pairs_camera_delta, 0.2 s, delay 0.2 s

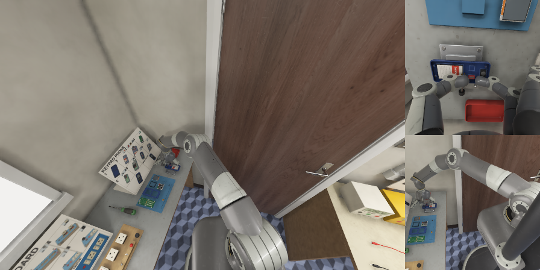R -267 246 1120, -2 70 71, -97 -19 16, 11, tips 0 -19 158, 30 121 160, 0 15 160, -30 118 163. Base. Camera 1000, 0 -70 -71

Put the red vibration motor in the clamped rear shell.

position x=+0 y=-9 z=-10 grip=+1 thumb thumb_x=+0 thumb_y=-1 thumb_z=+0 index index_x=+0 index_y=+1 index_z=-1 middle middle_x=+0 middle_y=+0 middle_z=+0 ring ring_x=+0 ring_y=+1 ring_z=+0 | base forward=+0 left=+0 turn_left=+0.0
